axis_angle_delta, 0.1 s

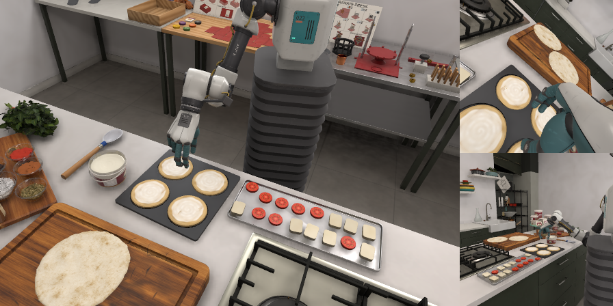R 502 -338 123, 0 0 -100, 98 -22 0, 53, tips 15 12 124, 24 81 125, 6 81 125, -10 40 66, -22 39 60. Base. Camera 1221 -179 758, -77 -4 -64, -10 99 6

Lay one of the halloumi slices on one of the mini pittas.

position: 0.0 0.4 0.2; rotation: -0.99 0.10 0.10 0.2; gripper: 5.3; thumb: 0.0 0.0 0.0; index: 0.0 0.1 0.0; ring: 0.0 0.0 0.0; little: 0.1 0.0 -0.1
base: 0.6 3.0 0.0
